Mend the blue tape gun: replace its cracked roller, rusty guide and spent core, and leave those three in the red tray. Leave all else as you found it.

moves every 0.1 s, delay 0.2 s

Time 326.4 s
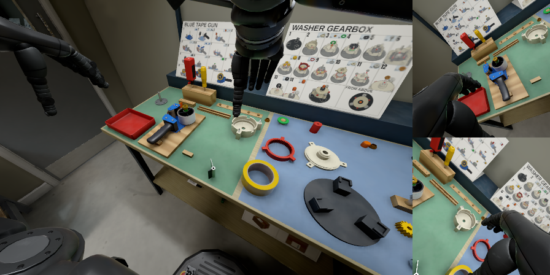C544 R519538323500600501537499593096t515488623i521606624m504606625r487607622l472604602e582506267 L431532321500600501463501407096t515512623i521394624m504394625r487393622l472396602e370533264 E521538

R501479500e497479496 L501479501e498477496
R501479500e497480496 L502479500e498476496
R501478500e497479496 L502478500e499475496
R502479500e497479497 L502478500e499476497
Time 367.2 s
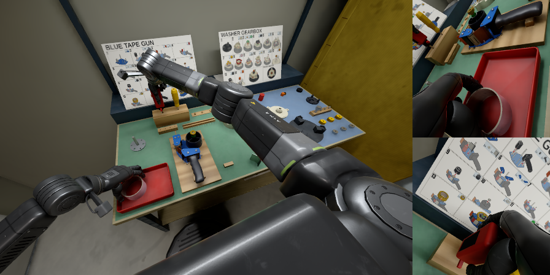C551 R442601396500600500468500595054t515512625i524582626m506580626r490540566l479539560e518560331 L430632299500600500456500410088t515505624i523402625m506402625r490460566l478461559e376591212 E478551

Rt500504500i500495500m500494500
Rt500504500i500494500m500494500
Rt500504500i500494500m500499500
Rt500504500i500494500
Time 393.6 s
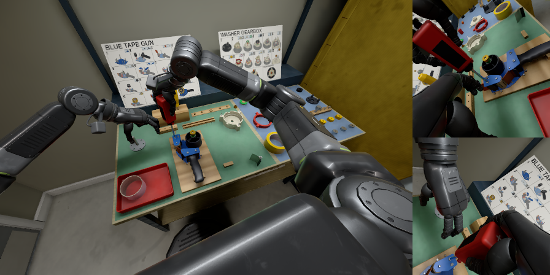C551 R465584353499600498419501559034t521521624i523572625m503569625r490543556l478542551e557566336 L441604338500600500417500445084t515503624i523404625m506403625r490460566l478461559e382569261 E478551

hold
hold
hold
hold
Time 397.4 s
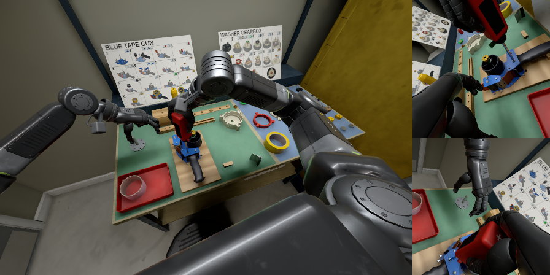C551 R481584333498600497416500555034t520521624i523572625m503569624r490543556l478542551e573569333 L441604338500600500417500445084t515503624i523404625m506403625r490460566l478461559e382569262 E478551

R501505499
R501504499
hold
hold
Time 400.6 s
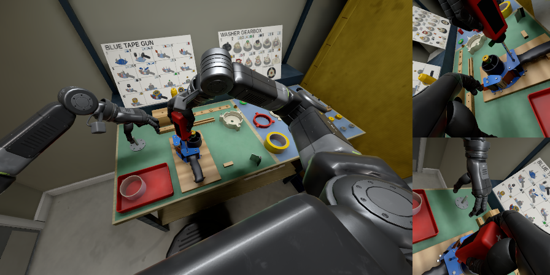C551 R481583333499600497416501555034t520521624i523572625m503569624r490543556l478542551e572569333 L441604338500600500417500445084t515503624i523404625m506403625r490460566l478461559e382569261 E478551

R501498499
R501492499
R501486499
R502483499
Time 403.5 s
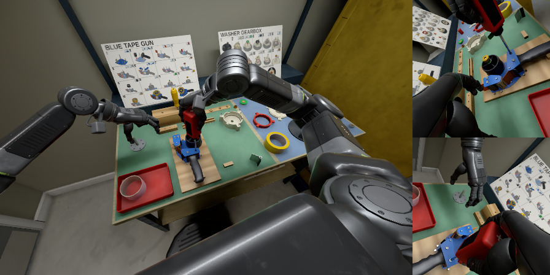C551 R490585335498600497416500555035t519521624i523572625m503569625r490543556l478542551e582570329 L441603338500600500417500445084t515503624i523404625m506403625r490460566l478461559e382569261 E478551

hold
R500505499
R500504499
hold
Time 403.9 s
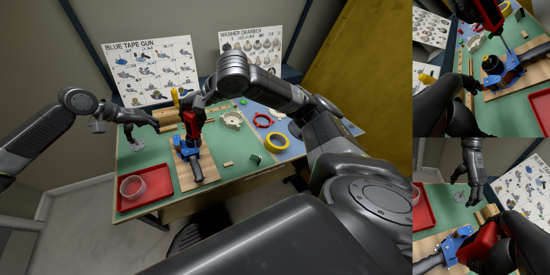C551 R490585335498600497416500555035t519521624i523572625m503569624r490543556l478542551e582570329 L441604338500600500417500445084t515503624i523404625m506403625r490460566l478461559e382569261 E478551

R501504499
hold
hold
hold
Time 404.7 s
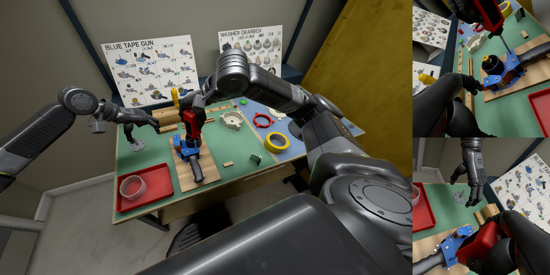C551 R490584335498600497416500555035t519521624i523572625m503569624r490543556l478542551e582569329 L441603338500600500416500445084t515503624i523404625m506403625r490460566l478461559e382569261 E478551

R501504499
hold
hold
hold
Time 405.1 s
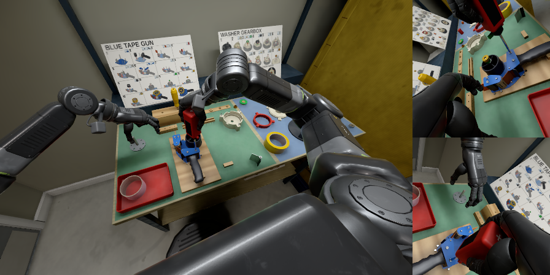C551 R490584335498600497416500555035t520521624i523572625m503569624r490543556l478542551e582569329 L441604338500600500417500445084t515503624i523404625m506403625r490460566l478461559e382569261 E478551

hold
hold
R501504499
hold
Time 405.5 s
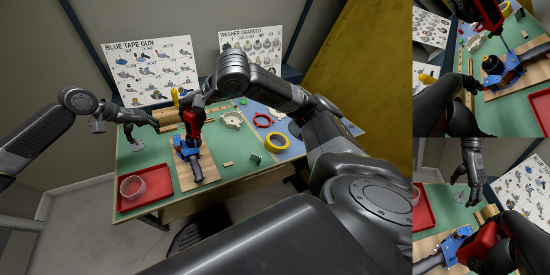C551 R490584335498600497416500555035t520521624i523572625m503569624r490543556l478542551e582569329 L441604338500600500417500445084t515503624i523404625m506403625r490460566l478461559e382569261 E478551

hold
R500504499t501550476
hold
hold
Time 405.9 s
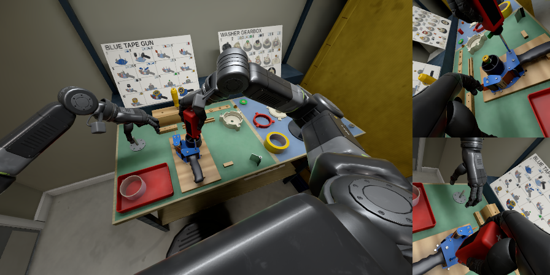C551 R490584335498600497416500555035t520521624i523572625m503569624r490543556l478542551e582569329 L441604338500600500417500445084t515503624i523404625m506403625r490460566l478461559e382569261 E478551

hold
hold
R501504498
hold
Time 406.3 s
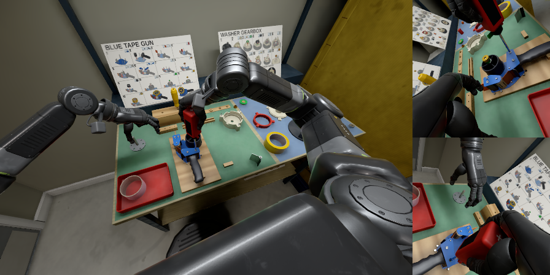C551 R490584335498600497416500555035t519521624i523572625m503569624r490543556l478542551e582569329 L441603338500600500417500445084t515503624i523404625m506403625r490460566l478461559e382569261 E478551

hold
R500504499
hold
hold
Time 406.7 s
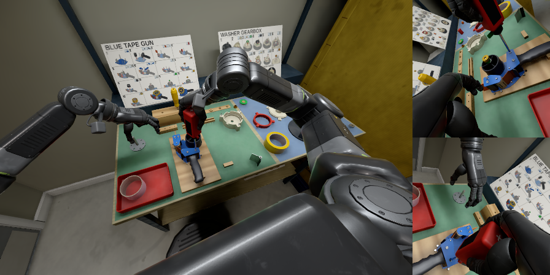C551 R490584335498600497416500555035t519521624i523572625m503569624r490543556l478542551e582569329 L441604338500600500417500445084t515503624i523404625m506403625r490460566l478461559e382569261 E478551

hold
hold
hold
hold
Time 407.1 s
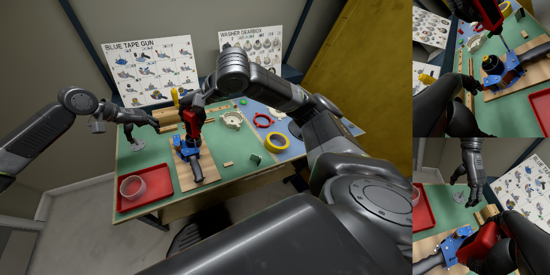C551 R490584335498600497416500555035t519521624i523572625m503569624r490543556l478542551e582569329 L441604338500600500417500445084t515503624i523404625m506403625r490460566l478461559e382569261 E478551

hold
hold
hold
hold
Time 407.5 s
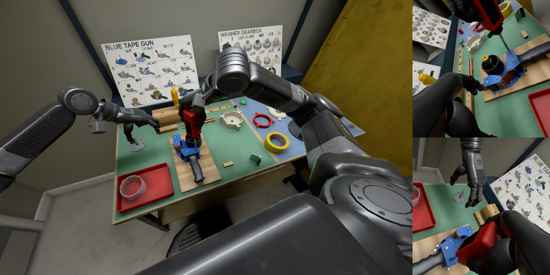C551 R490584335498600497416500555035t519521624i523572625m503569624r490543556l478542551e582569329 L441604338500600500417500445084t515503624i523404625m506403625r490460566l478461559e382569261 E478551

hold
hold
R501498499
R501492499
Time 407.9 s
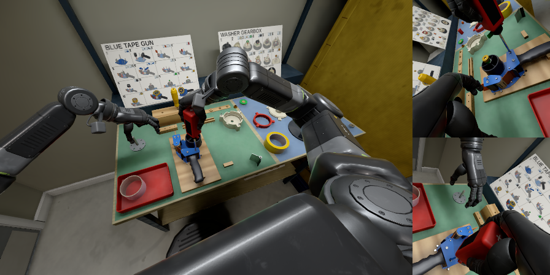C551 R490584335498600497416500555035t519521624i523572625m503569624r490543556l478542551e582569329 L441604338500600500417500445084t515503624i523404625m506403625r490460566l478461559e382569261 E478551

R500486499
R499481499500501500500
R496477503500502500500
R491477510500503501500
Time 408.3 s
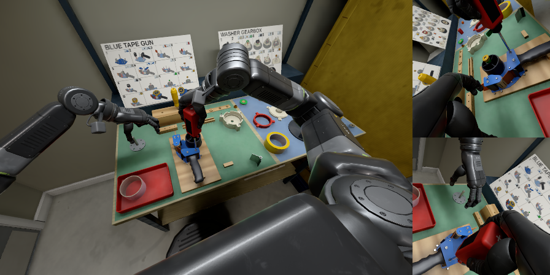C551 R490581335499600497416501555035t519521624i523572625m503569625r490543556l478542551e581568329 L441604338500600500417500445084t515503624i523404625m506403625r490460566l478461559e382569261 E478551

R482484522500506500500
R473493534500508500500
R467498540500510500500
R466498542501511500500
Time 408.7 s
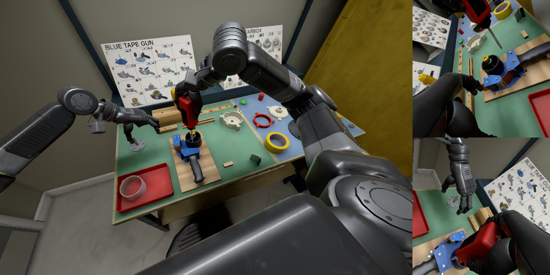C551 R486574340498600497419500559035t519521624i523572625m503569625r490543556l478542551e575564333 L441603338500600500417500445084t515503624i523404625m506403625r490460566l478461559e382569261 E478551

R466498542501511500500
R467498541501511500500
R468499541501510501500
R467498542501511501500
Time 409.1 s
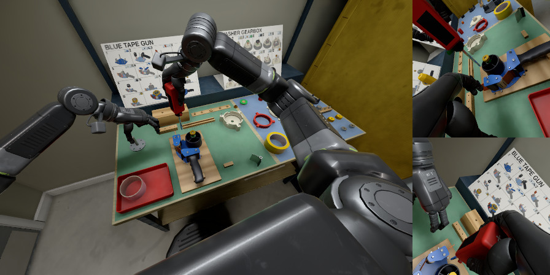C551 R474574355498600496427501568035t519521624i523572625m503569625r490543556l478542551e560562336 L441604338500600500416500445084t515503624i523404625m506403625r490460566l478461559e382569261 E478551

R467499542501511500500t500550476
R467498541502511500500e457482498
R467498542502511501500
R469498541501510501500
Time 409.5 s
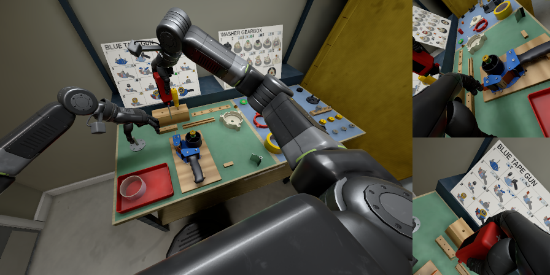C551 R459574374498600496440502580035t518521624i523572625m503569625r490543556l478542551e544558337 L441604338500600500416500445084t515503624i523404625m506403625r490460566l478461559e382569261 E478551

R474503534501508501500
R480508525502507501500
R488514515502505501500t504549476m502474488
R495517508
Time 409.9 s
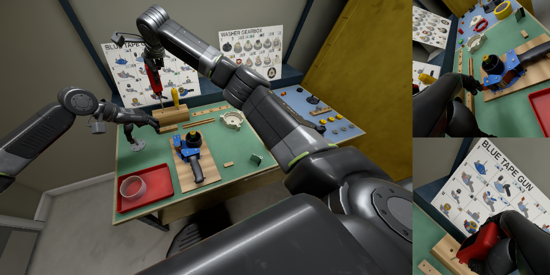C551 R447575391497600496451502587035t516521624i523572625m503570625r490543556l478542551e526551334 L441604338500600500416500445084t515503624i523404625m506403625r490460566l478461559e382569261 E478551

R500512503
hold
R501498499
hold
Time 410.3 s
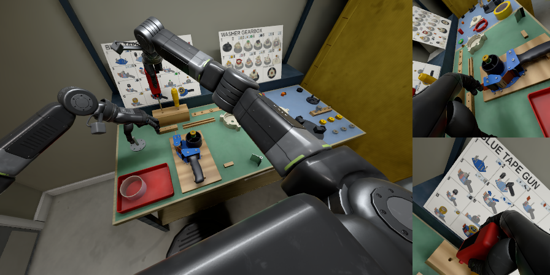C551 R443582395497600498455501589035t516521624i522572625m502570625r490543556l478542551e520552332 L441604338500600500416500445084t515503624i523404625m506403625r490460566l478461559e382569261 E478551

Rt505549476
hold
hold
R502498499
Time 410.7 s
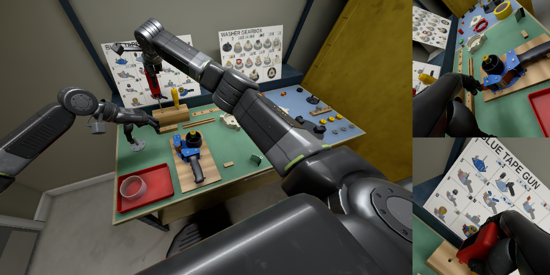C551 R443582396497600498455500589035t517521624i522572625m502570625r490543556l478542551e520552332 L441604338500600500417500445084t515503624i523404625m506403625r490460566l478461559e382569261 E478551

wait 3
R502499499500501500500
R502501499500502500500
R502503499500503499500
R501504499500503499500
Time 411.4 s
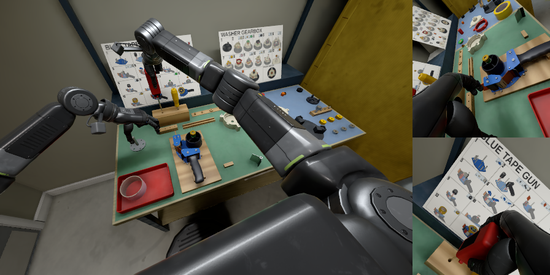C551 R443582396497600498455500589035t517521624i522572625m502570625r490543556l478542551e520552332 L441604338500600500417500445084t515503624i523404625m506403625r490460566l478461559e382569261 E478551

R501504499500502500500
R502504499
R502503499t505549476i498472490
R502502499
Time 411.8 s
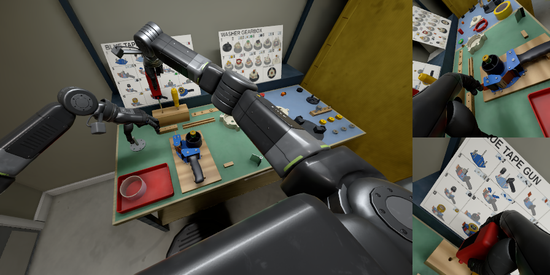C551 R443585396498600498458501591035t517521624i522572625m502570625r490543556l478542551e519553331 L441604338500600500417500445084t515503624i523404625m506403625r490460566l478461559e382569261 E478551

hold
R502499499
hold
hold
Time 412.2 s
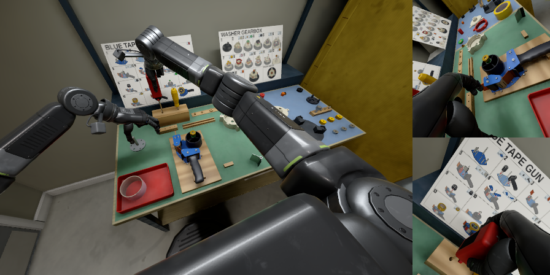C551 R443586396497600498458501591035t519521624i522572625m502569625r490543556l478542551e520555332 L441604338500600500416500445084t515503624i523404625m506403625r490460566l478461559e382569260 E478551

R501507498
R501516498
R501523499
R501523500
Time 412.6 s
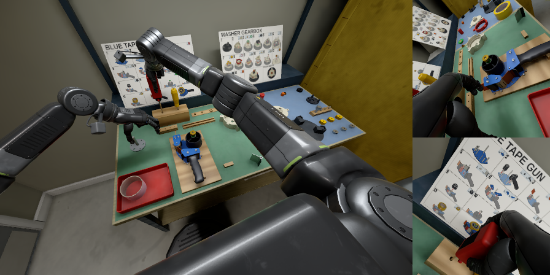C551 R443588396497600498458500591035t519521624i522572625m502569625r490543556l478542551e520555332 L441604338500600500417500445084t515503624i523404625m506403625r490460566l478461559e382569261 E478551

R501521499
R501518498t501539486i499479494m503480492
R502511498t500514497i500493499m502493498
Rt500499500i500501500m499500500
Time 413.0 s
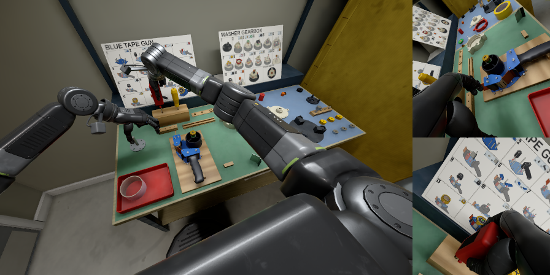C551 R443599396497600498459501591035t519521624i522572625m502569625r490543556l478542551e521561331 L441604338500600500417500445084t515503624i523404625m506403625r490460566l478461559e382569260 E478551

Rt500499500m499501500
Rt500499500i500502500m499502500
Rt500499500i500502500m500502500
Rt499496499i500506500m500506500r500499501l500499501
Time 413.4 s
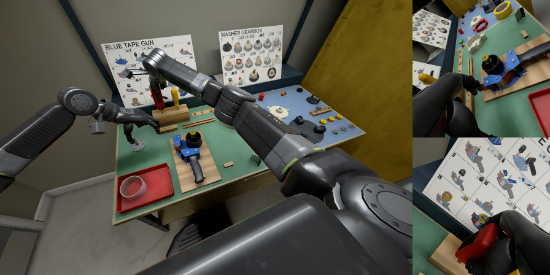C551 R443601396497600498458500591040t519517625i522574626m502571625r490543556l478542551e521563331 L441604338500600500416500445084t515503624i523404625m506403625r490460566l478461559e382569261 E478551

Rt498491499i501510500m502511500r500500503l500498504
Rt497488500i501515500m503516500r500499505l500499503
R501499499t497487500i501517500m503518500r501497505l501498503
Rt498488500i501514499m503515500r500498505l501499504
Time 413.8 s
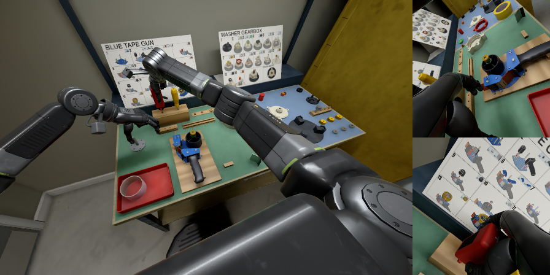C551 R443601396497600498458500591054t518512624i523582626m502579625r490543558l478540554e521563331 L441604338500600500417500445084t515503624i523404625m506403625r490460566l478461559e382569261 E478551

Rt499493500i501506499m502507500r500499504l501499504
Ri501500500r500501503l500501503
Ri500498500r500500502l500500502
Rr500500502
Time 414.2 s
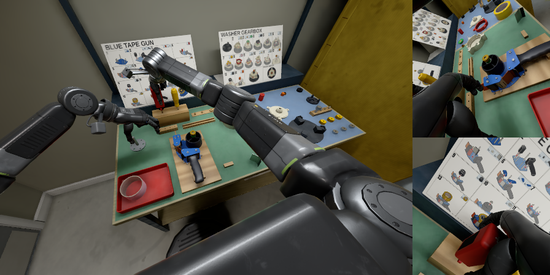C551 R443601396497600498458501591083t516498624i524597625m506596625r490540564l479539558e521563331 L441604338500600500417500445084t515503624i523404625m506403625r490460566l478461559e382569261 E478551

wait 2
R501487499
R501474499e499484501
R501462499
R502458499
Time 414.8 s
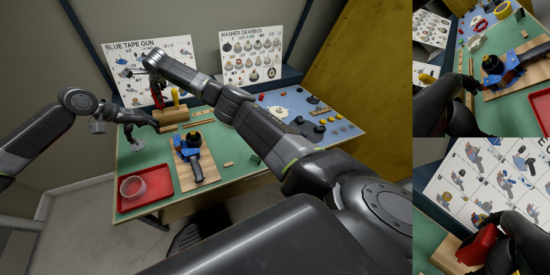C551 R443599396497600498459501591082t515498624i524595625m506595625r490541566l478539560e521562331 L441604338500600500416500445084t515503624i523404625m506403625r490460566l478461559e382569261 E478551

R501456498
R501458499
R502464499
R502472499
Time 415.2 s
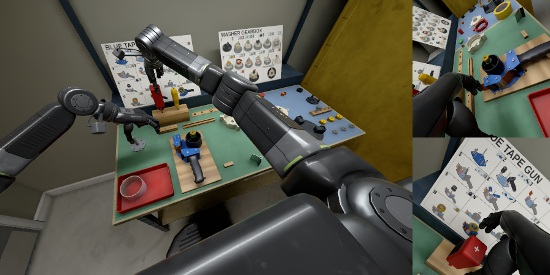C551 R443583396497600498458500591082t516498624i524595625m506595625r490541566l478539560e519553332 L441604338500600500416500445084t515503624i523404625m506403625r490460566l478461559e382569261 E478551

R501484499
hold
R502498499
hold
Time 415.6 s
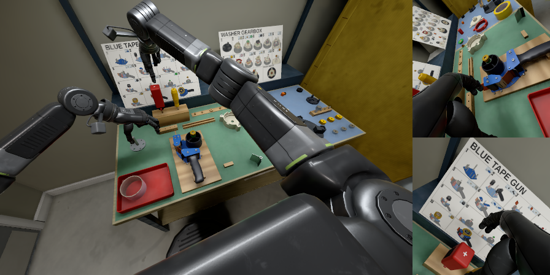C551 R443572396497600498458500591082t516498624i524595625m506595625r490541566l478539560e517546331 L441604338500600500417500445084t515503624i523404625m506403625r490460566l478461559e382569261 E478551

hold
Rt500499500i499502500m500494499
Rt499496500i496505500m499473492
Rt500492499i494508499m499454470
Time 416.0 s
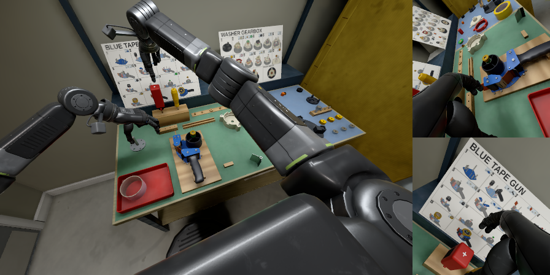C551 R443572396497600498458501591082t516498624i524595625m506595625r490541566l478539560e517546331 L441604338500600500417500445084t515503624i523404625m506403625r490460566l478461559e382569261 E478551

Rt500491499i493508499m500458455
Rm501477460
hold
Rm501499492
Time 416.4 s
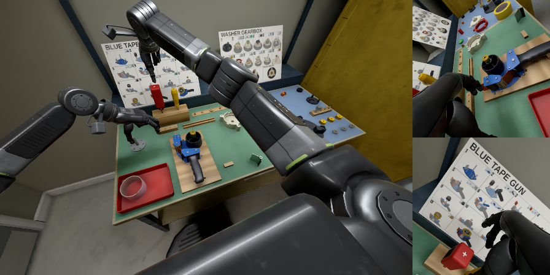C551 R443572396497600498458501591071t515491624i518603624m505550597r490541566l478539560e517546331 L441604338500600500416500445084t515503624i523404625m506403625r490460566l478461559e382569261 E478551

hold
R502499497500499500500t500502501i500492502m500500499 L500499499t500495500i500504500m500502500
R506499490500492500500t500508502i500487502 L491499496t500490500i500509500m500508500
R511499481501483500500t500512501i500484497 L482499493t500486500i500513500m500512500
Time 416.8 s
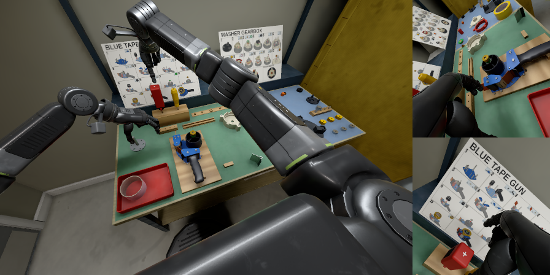C551 R443572396497600498458501591072t515488623i515605624m506544574r490541566l478539560e517546331 L441604338500600500417500445084t515503624i523404625m506403625r490460566l478461559e382569261 E478551

R516499474501477500500t500513501i500488494e538516513 L478499491t500487500i500513500m500512500
R517499470501473500500i500490487 L481499492t500487500i500513500m500512500
R518500469501472500500i501489485 L488499494t500490500i500507500m500512500
R518500468500471500500t500501497i500494490 Lt500489499i500505500m500506499r500500499
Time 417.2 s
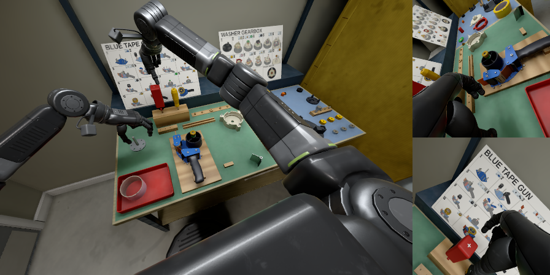C551 R446572389498600499441500581052t515499626i516587622m506544574r490541566l478539560e527551334 L435604336500600500417500445059t515489624i523417625m506415626r490460566l478461559e380569257 E478551

R518503468500471500500t500505493i500497495 Lt500502500i500501500m500501500r501500500
R517505469500471501500t500510486i500499499 Lt500502500m500501500r500500501
R517510469500472501500t500511484 Lt501484497i499509499m500511498r500500499l501500499
R517513469500472501500t500510491i500498499 Lt500499500i500502500m500502500r499500500l501500500
